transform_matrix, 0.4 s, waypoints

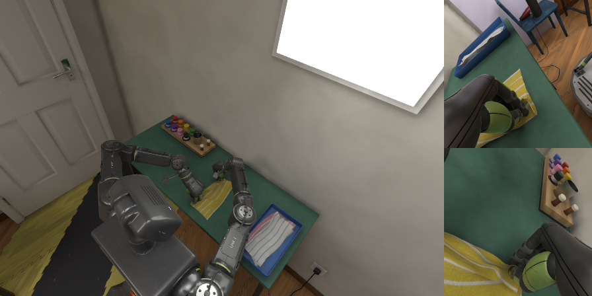R 550 176 16, -1 -4 -100, 16 99 -4, 0, tips 14 34 123, 20 47 125, 5 46 125, -13 47 122, -28 49 109. L 366 169 16, 1 -5 -100, -2 100 -5, 0, tips 15 -52 121, 23 -48 125, 4 -48 125, -12 -47 122, -28 -49 110. Base. Camera -64 -327 1076, 54 43 -72, 66 -75 5
right matrix: -0.987 0.163 -0.007 0.550 0.163 0.986 -0.043 0.176 -0.001 -0.044 -0.999 0.016; gripper: 0.000; thumb: 0.014 0.034 0.123; index: 0.020 0.047 0.125; middle: 0.005 0.046 0.125; ring: -0.013 0.047 0.122; little: -0.028 0.049 0.109
left matrix: -1.000 -0.017 0.009 0.366 -0.018 0.999 -0.050 0.169 -0.008 -0.051 -0.999 0.016; gripper: 0.000; thumb: 0.015 -0.052 0.121; index: 0.023 -0.048 0.125; middle: 0.004 -0.048 0.125; ring: -0.012 -0.047 0.122; little: -0.028 -0.049 0.110
base: 0.000 0.000 0.000

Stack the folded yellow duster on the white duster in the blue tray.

right matrix: -0.986 0.164 -0.007 0.550 0.164 0.985 -0.042 0.176 -0.001 -0.043 -0.999 0.019; thumb: 0.018 0.055 0.115; index: 0.019 0.035 0.119; middle: 0.005 0.039 0.121; ring: -0.013 0.048 0.122
left matrix: -1.000 -0.017 0.008 0.367 -0.018 0.999 -0.050 0.169 -0.007 -0.050 -0.999 0.021; thumb: 0.018 -0.066 0.115; index: 0.020 -0.038 0.120; middle: 0.005 -0.041 0.122
